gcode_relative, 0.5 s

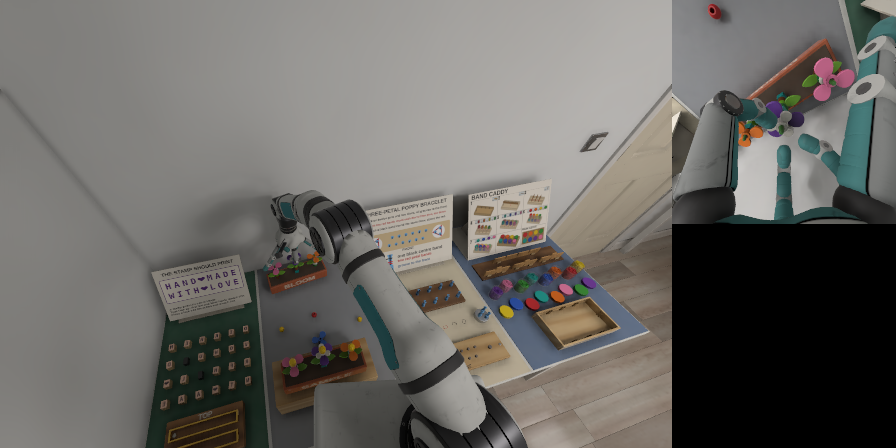R 675 314 161, 0 0 -100, 95 31 0, 35, tips 0 -26 132, 112 -36 130, 15 21 132, -15 21 133, -110 -36 132. Base. Camera 24 185 1009, 69 -4 -73, -5 -100 0

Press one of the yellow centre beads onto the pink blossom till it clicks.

G91 G1 X-53.9 Y10.5 Z28.0 A0.0 B-0.2 C1.3 S35.4
M100 (index) -1.0 0.1 1.2
